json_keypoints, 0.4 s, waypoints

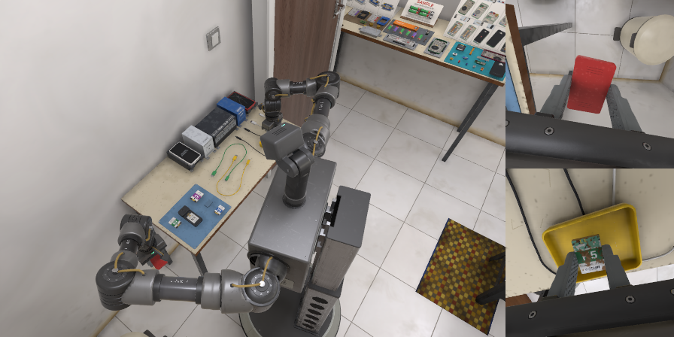R 300 -574 880, 0 0 -100, -31 -95 0, 33. L 527 191 879, 1 0 -100, 43 90 1, 47. Base. Camera -38 522 2158, 23 -55 -81, -94 -34 -3
{"right": {"points": [300.2, -574.4, 999.8, 308.3, -549.1, 879.8, 292.0, -599.6, 879.7]}, "left": {"points": [526.3, 190.5, 998.8, 541.7, 221.1, 879.0, 512.5, 160.5, 878.7]}, "base": [0.0, 0.0, 0.000]}

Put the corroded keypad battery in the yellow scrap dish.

{"right": {"points": [291.5, -578.8, 963.0, 298.1, -557.1, 843.0, 284.6, -600.3, 843.0]}, "left": {"points": [526.6, 191.0, 998.7, 539.4, 216.9, 878.8, 514.8, 165.1, 878.7]}, "base": [0.1, 0.0, 0.000]}
